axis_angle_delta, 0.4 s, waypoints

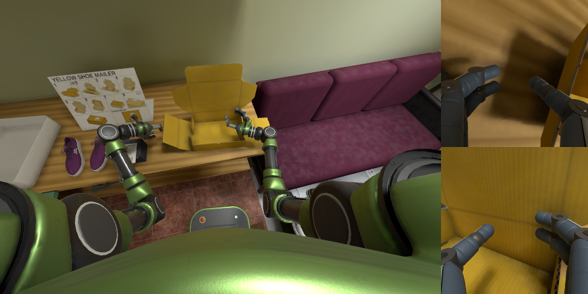R 663 -110 105, 87 50 -2, 50 -87 3, 52, tips 0 -35 145, 12 34 146, -12 34 146. L 586 309 89, 44 -21 -87, 26 -90 35, 36, tips 0 27 145, 12 -26 147, -12 -26 147. Base. Camera 120 -3 776, 45 -4 -89, -8 -100 0

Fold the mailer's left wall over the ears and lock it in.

right position: 0.0 0.0 -0.9; rotation: 0.98 -0.08 0.20 2.1; gripper: 5.2; thumb: 0.0 0.0 0.0; index: 0.0 0.0 0.0; middle: 0.0 0.0 0.0
left position: 0.5 -7.1 3.0; rotation: 0.74 0.23 -0.63 5.7; gripper: 3.7; thumb: 0.0 0.0 0.0; index: 0.0 0.1 0.0; middle: 0.0 0.0 0.0
base: 0.0 0.0 0.0
